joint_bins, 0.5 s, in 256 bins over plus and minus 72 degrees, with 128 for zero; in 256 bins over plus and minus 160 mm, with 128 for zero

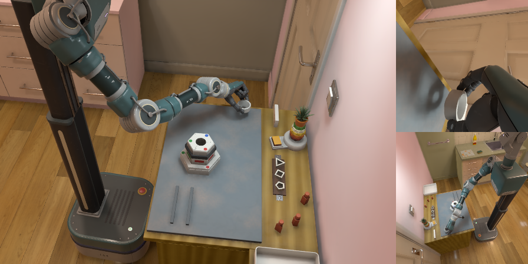R joints 37 8 -72 70 11 -28 -23, 576 157 66, 68 -6 -74, 9 100 0, 48, tips 15 14 125, 24 77 125, 7 77 126, -10 40 59, -21 40 54. Torso joints 915. Base. Camera 569 -993 1178, -10 66 -75, 98 17 2

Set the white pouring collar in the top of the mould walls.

124 161 129 173 132 117 132 88 128 128 128 128 128 128 128 128 128 128 129 126 128 129 127 128 128 128 128
